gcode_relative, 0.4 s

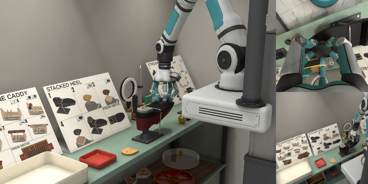R 477 -191 160, 0 0 -100, 95 30 0, 47, tips 0 -31 145, 27 -9 145, 17 26 145, -16 28 145, -29 -9 145. Camera -387 1242 601, 56 -79 -24, -81 -58 0

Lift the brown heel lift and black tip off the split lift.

G91 G1 X0.6 Y-0.2 Z8.1 A0.0 B0.0 C0.0 S65.0
M100 (thumb) 0.0 -12.9 0.5
M100 (index) 14.3 -4.4 1.0
M100 (middle) 9.3 10.4 0.7
M100 (ring) -8.4 7.9 0.4
M100 (little) -12.1 -4.1 0.4
